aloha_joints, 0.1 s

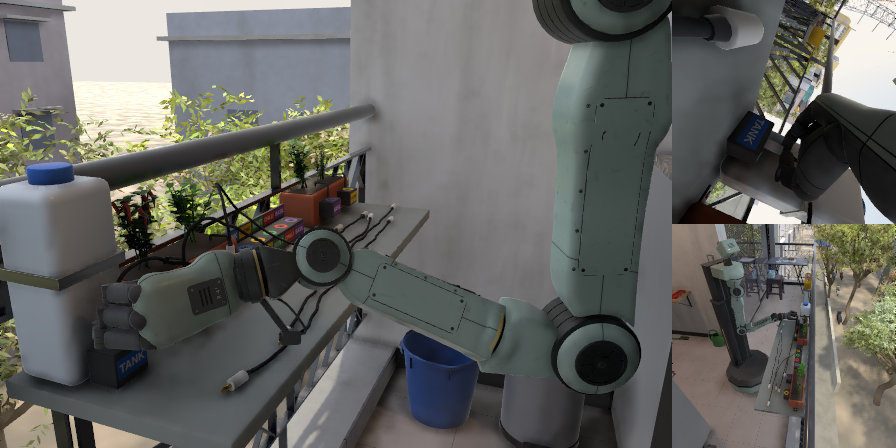R joints -42 -11 124 30 -37 -110, 455 390 78, 91 36 -21, -37 93 2, 0, tips 20 48 127, 24 67 132, 8 54 77, -13 51 69. Torso joints 536. Base. Camera -155 613 371, 68 -68 -28, -70 -71 0
[-0.727, -0.184, 2.161, 0.526, -0.644, -1.913, 0.00, 0.020, 0.048, 0.127, 0.024, 0.067, 0.132, 0.008, 0.054, 0.077, -0.013, 0.051, 0.069, 0.536, 0.000, 0.000, 0.000]

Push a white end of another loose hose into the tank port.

[-0.726, -0.181, 2.179, 0.513, -0.675, -1.908, 0.00, 0.025, 0.066, 0.116, 0.029, 0.044, 0.116, 0.008, 0.054, 0.077, -0.013, 0.051, 0.068, 0.535, 0.000, 0.000, 0.000]
